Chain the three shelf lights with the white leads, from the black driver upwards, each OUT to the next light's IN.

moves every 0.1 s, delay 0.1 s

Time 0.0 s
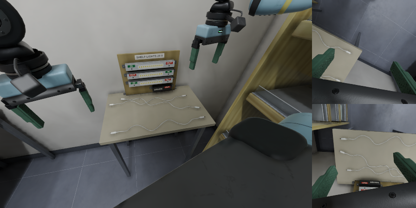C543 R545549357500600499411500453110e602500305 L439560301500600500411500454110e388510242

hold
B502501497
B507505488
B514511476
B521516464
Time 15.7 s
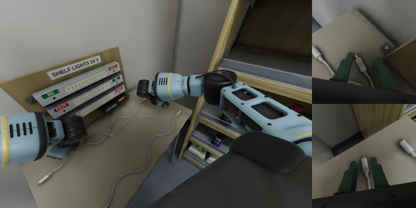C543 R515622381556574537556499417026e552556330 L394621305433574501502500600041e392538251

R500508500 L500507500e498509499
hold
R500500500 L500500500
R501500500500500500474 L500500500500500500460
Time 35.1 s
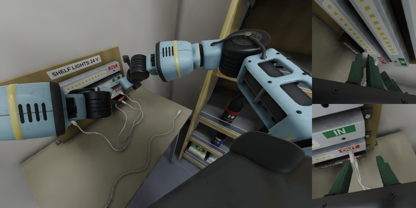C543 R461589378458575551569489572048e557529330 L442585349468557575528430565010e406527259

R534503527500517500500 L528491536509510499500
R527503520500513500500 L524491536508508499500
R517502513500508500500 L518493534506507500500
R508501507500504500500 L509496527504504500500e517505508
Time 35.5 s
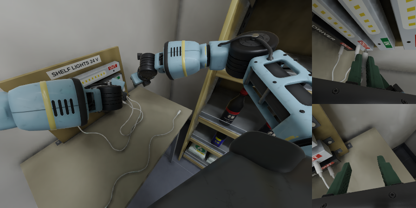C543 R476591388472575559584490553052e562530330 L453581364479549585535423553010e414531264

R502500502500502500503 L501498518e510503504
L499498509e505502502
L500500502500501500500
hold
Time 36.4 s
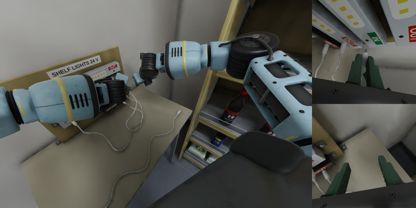C543 R478591390474575560586490550055e562530330 L456580373483546587538421549010e419534267

L492501506499499500500
L494501505499499500500
L495500504
L494500504
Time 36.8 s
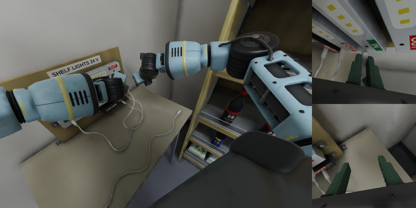C543 R478591390474575560586490550055e562530330 L453581375482547586536421550010e419535267

L492500505
L490500506
R500501501 L486499509
L482500511
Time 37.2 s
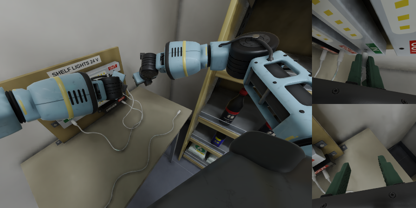C543 R478591390474575560586490550055e562530330 L451581377483547586536421550010e418535267

L484500510
L486500508
L494500503
L499500499
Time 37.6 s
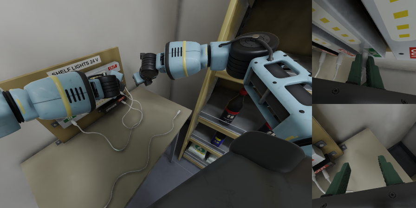C543 R478591390474575560586490550055e562530330 L449580378484548586536421550010e418536267

L500500499
L500500499
hold
hold
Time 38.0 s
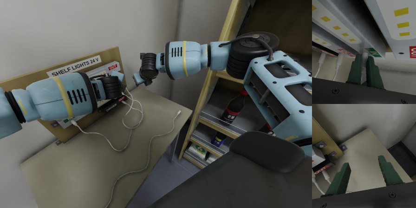C543 R478591390474575560586490550055e562530330 L450580377482547587536421550010e418536267

R504501498501503500500 L499500499500499500522
R510503495501506500500 L500499498500499500525
R517506492500510501500 L501495493
R523508489500514501500e509498499 L504489486500499500516e494485495
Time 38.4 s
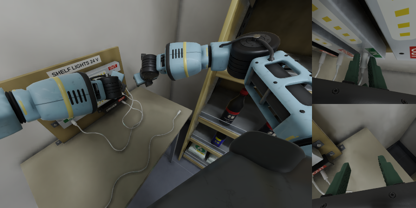C543 R480592389477575562588490546055e563530330 L450580377482547587536421550024e418536267

R527510487500517501500e510498499 L506487474498497500500
R528510486500518502500e509500500 L505489463496494499500
R529511486500518502500 L502499459493490499500
R529511486501518501500 L498510458490486499500
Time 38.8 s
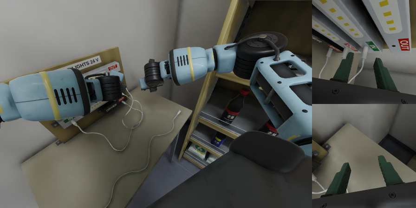C543 R491596384490574566597492523055e567530330 L452576366478549584533422554040e414528264

R528510486501518501500 L498514459489485499500
R528511485500518502500 L497515459489485498503e502494499
R529511485500517502500 L497515458490485498500
R529511485500517501500 L498515458490484499500
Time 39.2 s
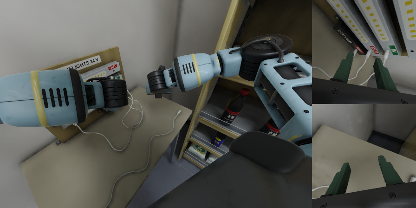C543 R504600377507574567600494496055e572532329 L451581348463561570519431570043e414525262

R529511485500518501500 L498515458489484499500
R528511485500518502500 L498515458489485498503
R528511485500518502500e506504499 L498514458489485498500e502500500
R528511484500518501500 L499514457489484499500
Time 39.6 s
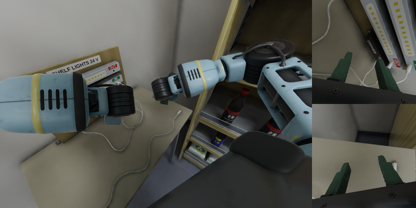C543 R516604370522574564595497470055e576535329 L449587329450571550500442582046e414525263

R527509485500517501500 L499514456489484499500
R525509486500516501500 L499515456489485498500
R518507489500512501500 L499514457489485498500e501499501
R512505492500508501500e503500499 L500514457489484498503e506490500
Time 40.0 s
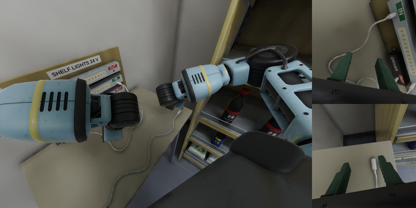C543 R528609364537574557585499447055e579537329 L448593311443578526480456587046e413527263

R506502497e502501500 L501513457489484498500e507490501
R502502499 L501515457489485498500e504495500
L500512457489485498500e498500499
L500512457489485499500e496506500
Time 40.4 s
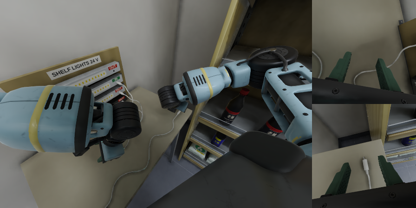C543 R532610362540574554580500441055e580538328 L448599292442582500459470586049e415523263

L500512457489485499500e492510499
L501513457489485498503e490514499
L501512458490484498500e489515498
L502512458490485498503e488514497
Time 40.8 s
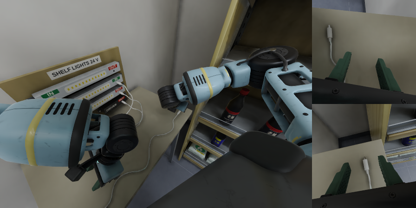C543 R531610362540574554581500441055e580538329 L448604273447581474439485578050e412527262

L502511459490486498500
L501510462490487499500
L501507472492490499500
L501505482495493499500
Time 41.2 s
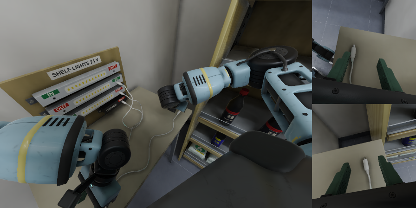C543 R531610362540574554581500441055e580538329 L449609255456576452424497564053e406534261

L501503491498496500500
L500501497
hold
hold
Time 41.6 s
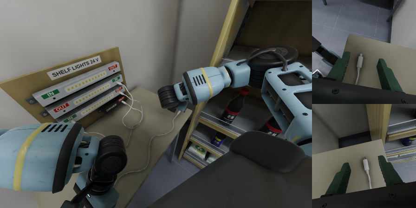C543 R531610362540574554581500441055e580538329 L449611250460574446419500559053e404536260

R501510502500500500491 L500509499500500499491
R503520505500500500479 L500518498500500499481
R503526505500499500500 L499523497
R502526505500499500487 L499522498500499500487
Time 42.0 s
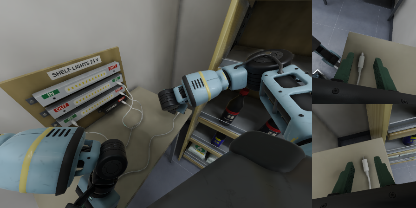C543 R532616363540574554581500441034e579540329 L449616250461574446419500559034e404539260

R502523503 L500519498
R500517501 L500515499500500500500
R500509500 L500509500
hold
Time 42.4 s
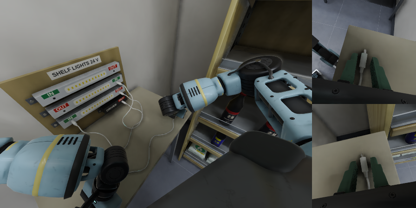C543 R533625364540574554581499441026e578545329 L449623249461574445419500558026e405545261

hold
R500500500500499500474 L501500500500500500474
hold
L500500500
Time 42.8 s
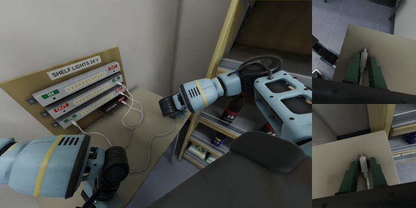C543 R533625364539574554581500442016e578546329 L449624249461574446419500559011e405545261

hold
hold
hold
R500488500 L500489500e500489500
R498476499500500501500 L499478501500501500500
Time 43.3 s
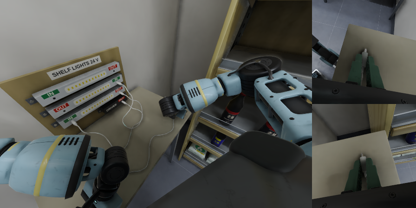C543 R533625364539574554581500442010e578546329 L449624249461574446419500559010e405545261

R488467498500496503500e505481498 L497468508500505500500
R477463497499492505500 L493464514499509500500
R466469495498489508500 L489471521499513500500
R460479494498486510500 L487482526499516500500
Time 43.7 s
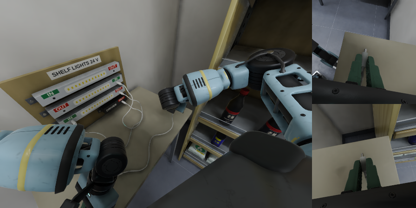C543 R529614364534575556584502446010e580538329 L448613251458574448422501563010e405536260

R457483494499485510500 L487486528498518500500e513478503
R456483493499485510500 L487486529499518500500e514474502
R457482493499485511500 L488486528499518500500e511477500
R456482492498485511500 L488487527499518500500e512476499
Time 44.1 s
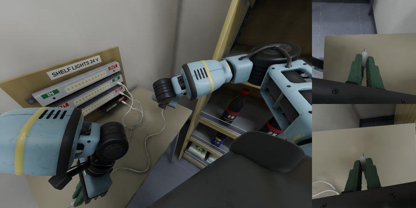C543 R509603361509581559593515466010e578535329 L442604264446573459442503582010e409527261

R457483492498485510500 L488487528499517500500e509480498
R457482492499484511500 L487487529499517500500e504486497
R457482492499484511500 L487487528499518500500
R456481492498485511500 L488486529499518500500
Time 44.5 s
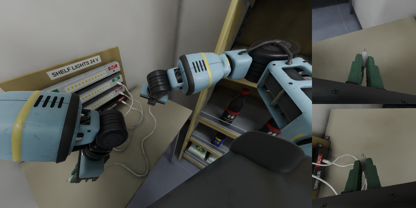C543 R490595357482581556595530487010e575533329 L436598276437573473466505594010e412519260

R457482491498485511500e489496501 L489486529499518500500
R457481491499485510500 L488487528499518500500
R457480491499485510500 L488487528499518500500
R458481491498485511500 L489487528499517500500
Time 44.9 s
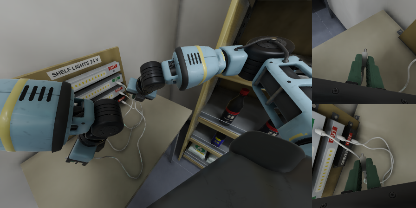C543 R471587353457578547589544508010e570532330 L431592289432573490492507599010e411515258

R458482491498485511500 L490487529499517500500
R459481490499485511500 L489487529499518500500e494491492
R460481490499485510500 L489487528499518499500e494490491
R463482491499486509500 L490487528499517499500e490497492
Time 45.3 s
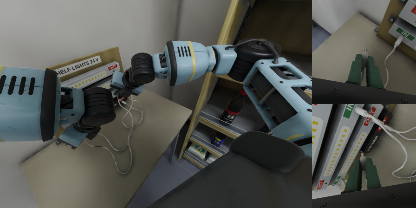C543 R452579349436570532577558526010e564533330 L426586302432573507519509598010e409512255

R472486493499490508500 L490486529499517500500e488501493
R481491496499494505500 L489488528499518500500e490499493
R491496498499497503500 L487493525500517500500
R498499499500499501500 L485498521500516500500
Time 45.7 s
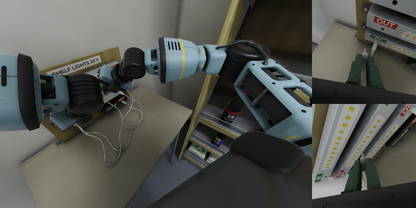C543 R439573346425563520565567536010e558534331 L422580314436574523544510589010e405511252

L488501514499512500500
L492502509499508500500
L496502505
hold
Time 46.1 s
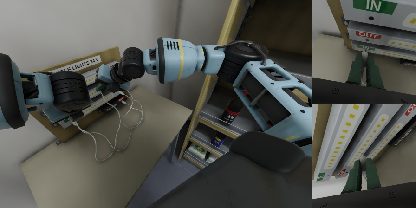C543 R439572346424562520564567537010e558535331 L417580321441574533559511580010e400512249

L500500500
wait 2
L497500501
L493500503
L493501504500500499500
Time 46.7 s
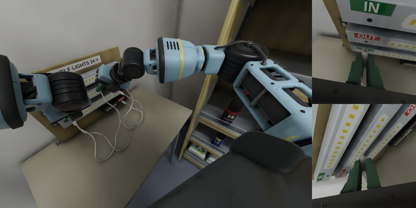C543 R439572346424562520564567537010e558535331 L416580322442574534560511579010e400512249

L494501504
L495500503
L494500504
L493500505
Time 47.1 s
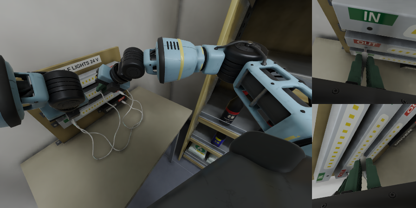C543 R439572346424562520564567536010e558535331 L413580323442574534560511579010e399513248

L492500506
L488500508
L485499510
L486499509
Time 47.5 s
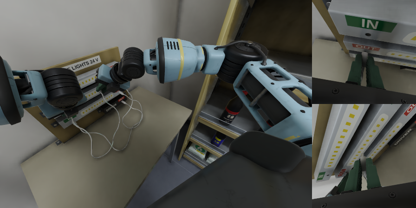C543 R439572346424562520564567537010e557535331 L411580325443575533561511579010e398514249

L490499507
L495500503
L500500499
L501500498
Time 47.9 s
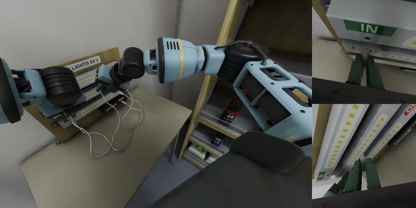C543 R439572346424562520564567537010e557535331 L411580325443576533560511579010e398514249

hold
hold
hold
L501500499500500500522
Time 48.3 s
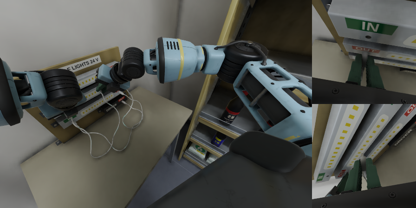C543 R439572346424562520564567536010e558535331 L411580325443574534560510579010e398514248

hold
hold
L500500500
L501499500499500500503
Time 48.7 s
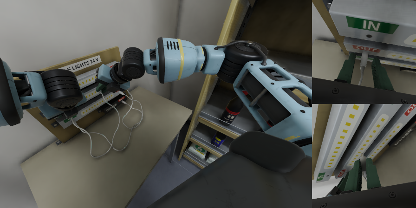C543 R439572346424562520564567537010e558535331 L411580325443574534560510579032e398514248

L505493497e504492499
R499500499500499500500 L509485493500499500507
R496498494500498501500 L509479482501496501500
R491497487499496503500 L506479471500492500505
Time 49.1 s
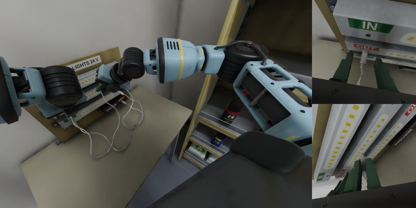C543 R439573346424562519564567537010e558535331 L413577323442574534560511579042e399511248

R484494477499493505500 L496487463500487500500
R478493470499490507500e489503500 L486498458500483500505
R474492464499488508500 L482503457500482500500e489494484
R472491463499487509500 L483504460499483500500
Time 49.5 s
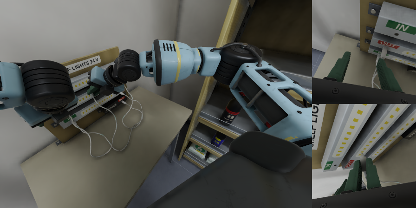C543 R432570337418557511555572542010e554536331 L412572308437574523545510589052e396506242

R472491466499488508500 L487502469499486500500
R472493474499491506500 L491502480500491500500
R476496485499495503500 L495501490500495500500
R483498493
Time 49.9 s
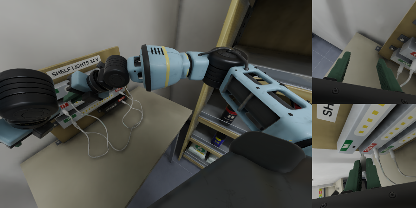C543 R420566323412547495539578549010e545539330 L406573294434574510526510596052e392505237

R492500498500500501500
L501500500
R500500501
hold
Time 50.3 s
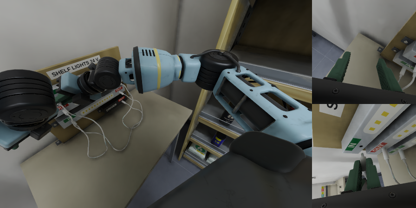C543 R415566321411546494537579549010e541540329 L406573294433574509525511596052e392505236

hold
R498501502500498499500
R496501504499497499500
R495500504499497500500e495503499
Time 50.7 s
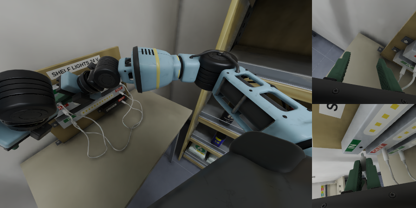C543 R415566321412546492537579550010e541540329 L406573294433574509525511596052e392505236

R494499504500498500500e494500498
R494499504
R494500504
R494502505
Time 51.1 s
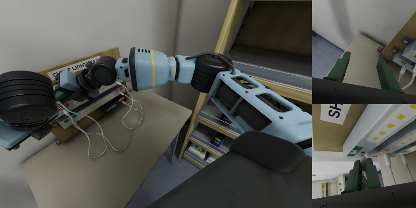C543 R412567323412546490536579550010e538542329 L406573294433574509525511596052e392505237

R492500507
R488500510
R487500511
R489500510
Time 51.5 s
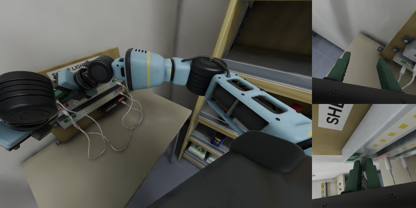C543 R409567325413547488536579550010e534544328 L406573294433574509525511596052e391505237

R491500509
R496500505
R501500501
R502500500
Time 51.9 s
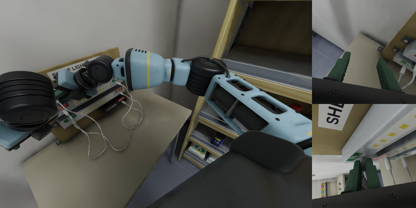C543 R410567325413547489536579550010e535544328 L406573294433574509525511596052e392505237

hold
R501500500500500500500
hold
hold
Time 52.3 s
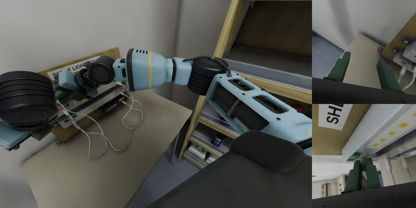C543 R410567325412546489535579550010e536544328 L406573294433574509525511596052e392505237

R501500500500500500522 L505495496
R502499500500500499524 L511489492
R506496500 L515486489
R512490500500500500517 L516485489
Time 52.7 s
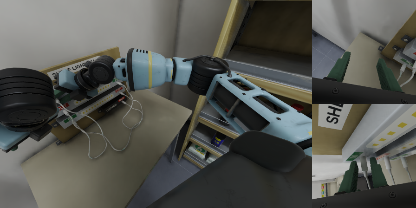C543 R411566325412547489536579550031e536543328 L409570291433574509525511596052e393504236

R522484500e522487505 L515486489
R531480499500500500508 L512488491
R538482498500500500500 L507493494
R541484496500500500508
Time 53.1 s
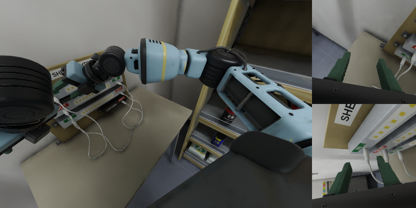C543 R422559324412547490536579550049e545538330 L414564287433574509525511596052e395500235

R540487496e540493502 L500500501
R537489497e537493500 Le501498499
R529492497e528497499
R519493498e518497498 L500499500
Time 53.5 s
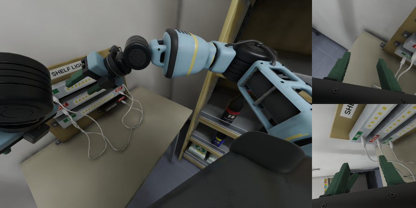C543 R439553323412547490536579550057e562535331 L415564287433574509525511596052e395499234

R508500499
R501498500500499500503
hold
hold
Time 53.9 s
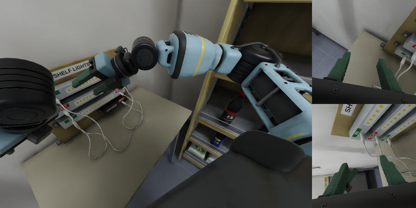C543 R442554323412547489536579550060e567536331 L414566287433574509525511596052e395500235

hold
hold
hold
hold
